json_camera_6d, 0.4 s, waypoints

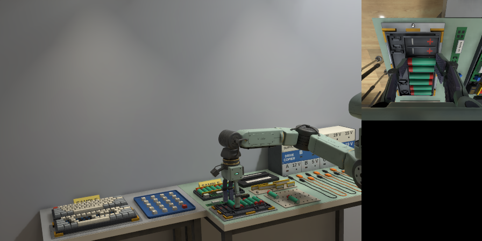R 204 313 1663, 6 98 18, -35 -15 93, 64. Camera 1453, -6 -98 -18
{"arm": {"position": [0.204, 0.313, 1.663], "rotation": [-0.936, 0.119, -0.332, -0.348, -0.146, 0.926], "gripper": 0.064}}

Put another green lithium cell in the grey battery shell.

{"arm": {"position": [0.204, 0.317, 1.662], "rotation": [-0.936, 0.119, -0.333, -0.348, -0.146, 0.926], "gripper": 0.060}}
